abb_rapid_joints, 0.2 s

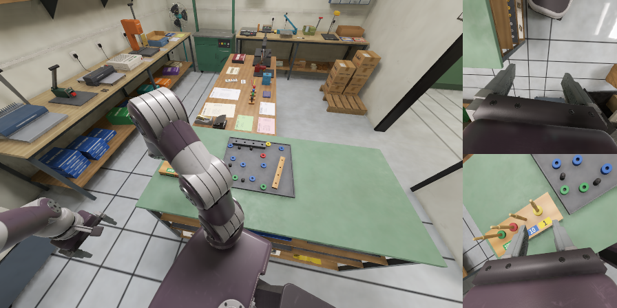R joints 19 14 22 115 -56 35 -51, 353 -402 201, -5 -49 -87, -99 14 -2, 50. L joints -25 36 -8 108 0 44 31, 435 13 212, 0 0 -100, -11 99 0, 94. Torso joints 751. Base. Head -65 50. Camera -25 -71 803, 27 -58 -77, -90 -43 0
T_ROB_R: MoveAbsJ [18.7,13.5,22.5,115.1,-56.4,35.5,-51.2], vmax, fine, tool0;
T_ROB_R: g_MoveTo 49.8;
T_ROB_L: MoveAbsJ [-25.0,36.1,-8.0,107.8,0.4,44.1,31.3], vmax, fine, tool0;
T_ROB_L: g_MoveTo 94.0;
Set_torso [751.0];
Set_base [0.0,0.0,0.0];
Set_head [-64.8,50.0];

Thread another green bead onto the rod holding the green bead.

T_ROB_R: MoveAbsJ [24.4,12.8,24.8,116.9,-56.2,35.6,-46.4], vmax, fine, tool0;
T_ROB_R: g_MoveTo 52.8;
T_ROB_L: MoveAbsJ [-25.0,36.1,-8.0,107.7,0.3,44.1,31.3], vmax, fine, tool0;
